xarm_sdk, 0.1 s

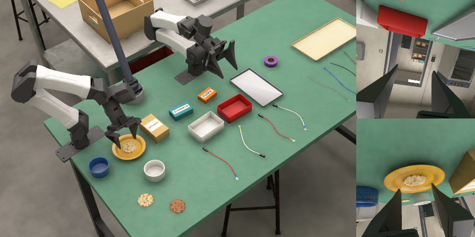R 204 -179 34, 59 0 -81, 1 100 1, 67. L 262 300 124, 97 -2 -25, 1 100 -2, 75. Camera 1236 -708 1367, -54 41 -73, 65 76 -6
right.set_servo_cartesian([203.8, -179.4, 34.2, 179.5, 36.2, 179.1])
right.set_gripper_position(759)
left.set_servo_cartesian([262.5, 299.8, 124.0, -175.9, 75.7, -176.7])
left.set_gripper_position(850)

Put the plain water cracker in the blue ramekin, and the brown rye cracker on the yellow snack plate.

right.set_servo_cartesian([211.3, -180.3, 19.6, 179.5, 36.2, 179.2])
